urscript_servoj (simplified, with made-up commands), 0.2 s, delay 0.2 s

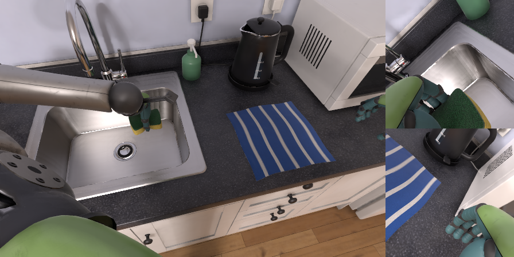R joints 68 25 -55 59 79 -68 -33, 705 -140 983, 0 0 -100, 56 83 0, 56, tips 15 11 124, 21 82 125, 4 83 125, -12 83 122, -27 85 109. L joints 20 89 -46 132 33 -75 100, 388 428 920, -1 0 -100, -72 -69 1, 37, tips 16 -16 125, 21 -69 126, 4 -67 126, -13 -63 122, -28 -63 110. Camera 111 44 1445, 50 36 -78, 59 -81 0
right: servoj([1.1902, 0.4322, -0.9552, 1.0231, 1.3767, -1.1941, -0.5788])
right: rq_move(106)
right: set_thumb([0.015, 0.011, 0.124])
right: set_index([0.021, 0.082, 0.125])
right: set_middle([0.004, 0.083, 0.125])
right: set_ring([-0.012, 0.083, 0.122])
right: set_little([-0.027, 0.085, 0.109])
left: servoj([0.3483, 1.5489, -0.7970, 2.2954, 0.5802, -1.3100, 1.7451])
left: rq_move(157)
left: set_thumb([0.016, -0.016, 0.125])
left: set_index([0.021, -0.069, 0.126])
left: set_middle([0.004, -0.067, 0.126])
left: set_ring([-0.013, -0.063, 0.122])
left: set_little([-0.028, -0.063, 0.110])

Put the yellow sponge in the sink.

right: rq_move(105)
right: set_index([0.021, 0.083, 0.126])
left: servoj([0.2068, 1.4881, -0.9225, 2.1446, 0.3391, -1.1314, 1.8701])
left: rq_move(196)
left: set_thumb([0.015, -0.024, 0.125])
left: set_index([0.021, -0.065, 0.125])
left: set_middle([0.004, -0.065, 0.125])
left: set_ring([-0.013, -0.060, 0.121])
left: set_little([-0.027, -0.062, 0.109])
